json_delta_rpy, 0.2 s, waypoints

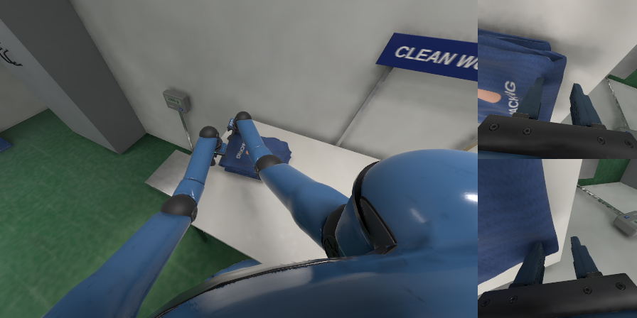R 816 -281 931, 59 2 -81, 49 78 38, 42. L 656 -149 934, 24 -21 -95, 62 79 -2, 43. Base. Head -22 52. Camera 100 -28 1621, 57 -23 -79, -37 -93 0

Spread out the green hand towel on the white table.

{"right": {"position": {"x": -0.4, "y": -0.9, "z": 24.0}, "rotation": {"roll": 0.0, "pitch": 0.1, "yaw": -0.1}, "grip": 0.49}, "left": {"position": {"x": -0.1, "y": -0.9, "z": 25.7}, "rotation": {"roll": -0.8, "pitch": -0.5, "yaw": 0.0}, "grip": 0.49}, "base": {"forward": -0.1, "left": -0.1, "turn_left": 0.0}}
